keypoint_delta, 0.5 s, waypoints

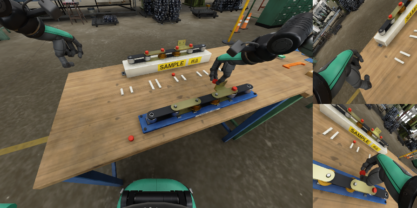R 249 269 355, 1 100 2, -21 -1 98, 12, tips 14 32 124, 24 60 125, 6 59 125, -10 43 56, -22 41 51. L -308 209 384, 0 100 0, -1 0 -100, 30, tips 16 -16 107, 16 -77 107, 6 -44 74, -10 -40 66, -22 -39 60. Base. Head 0 40. Camera 391, 0 77 64, 100 0 0

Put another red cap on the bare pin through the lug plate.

R515528471498500510498501485t501507498i499497499m500496498r500500500l501500500 L500500500500500495500500504t500501500i500499500m500500500r500500500l500500500 B500500500
